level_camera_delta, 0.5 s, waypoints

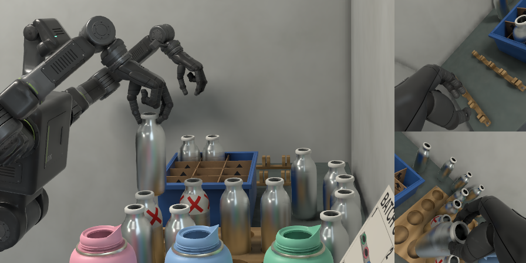R -122 275 1465, 0 100 0, 100 0 0, 29, tips 15 23 124, 24 67 125, 6 67 125, -9 41 58, -21 40 53. L -38 330 2212, 0 100 0, -92 0 39, 26, tips 15 -27 124, 21 -68 126, 4 -67 125, -9 -33 67, -20 -33 62. Base. Camera 1384, -1 21 98, 100 5 0

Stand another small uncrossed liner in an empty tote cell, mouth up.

R514441582499497500485t501514497i498492498m500493497r499501499l500502498 L500501501500500500499t501499499i500500500m500501499r499500501l500500500 B500500500
